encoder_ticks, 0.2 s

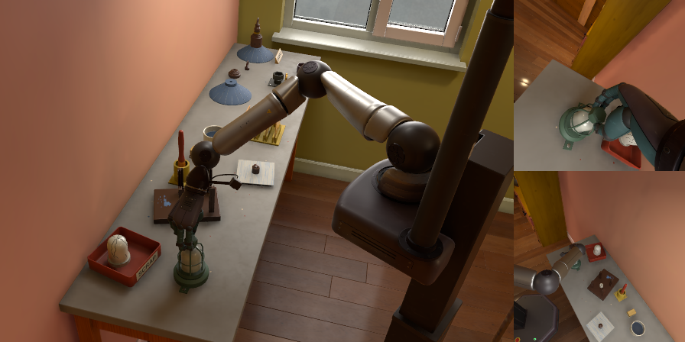R joints 17 90 60 83 134 -39 111, 475 281 134, 0 0 -100, -31 95 0, 24, tips 5 27 123, 26 65 125, 8 67 125, -10 43 56, -22 42 51. Torso joints 917. Base. Camera -238 965 1134, 48 -64 -61, -76 -64 7
2238,3068,2734,2996,3577,1607,3306,24,5,27,123,26,65,125,8,67,125,-10,43,56,-22,42,51,917,0,0,2048

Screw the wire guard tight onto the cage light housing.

2233,3078,2751,2976,3579,1559,3256,36,8,16,123,25,76,125,8,78,125,-10,42,57,-22,41,53,917,0,0,2048
